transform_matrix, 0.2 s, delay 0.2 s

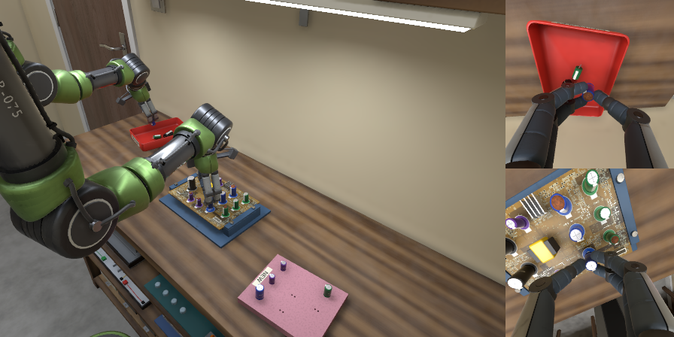R 475 -76 856, -4 -9 -100, -36 -93 10, 7, tips 0 -13 144, 12 10 146, -12 11 146. L 631 433 863, 24 0 -97, 17 98 5, 6, tips 0 13 145, 12 -11 146, -12 -10 146. Base. Camera 38 -633 1415, 61 56 -56, 68 -73 1
right matrix: 0.933 -0.358 -0.039 0.475 -0.360 -0.929 -0.089 -0.076 -0.004 0.097 -0.995 0.856; gripper: 0.007; thumb: 0.000 -0.013 0.144; index: 0.012 0.010 0.146; middle: -0.012 0.011 0.146
left matrix: -0.955 0.171 0.244 0.631 0.177 0.984 0.003 0.433 -0.239 0.046 -0.970 0.863; gripper: 0.006; thumb: 0.000 0.013 0.145; index: 0.012 -0.011 0.146; middle: -0.012 -0.010 0.146
base: 0.000 0.000 0.000

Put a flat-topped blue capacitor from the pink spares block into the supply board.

right matrix: 0.934 -0.355 -0.039 0.475 -0.357 -0.930 -0.090 -0.076 -0.004 0.098 -0.995 0.848; gripper: 0.000; thumb: 0.000 -0.001 0.140; index: 0.012 0.000 0.142; middle: -0.012 0.001 0.142
left matrix: -0.955 0.171 0.244 0.597 0.177 0.984 0.003 0.442 -0.240 0.046 -0.970 0.845; gripper: 0.000; thumb: 0.000 0.001 0.140; index: 0.012 0.001 0.141; middle: -0.012 0.000 0.142
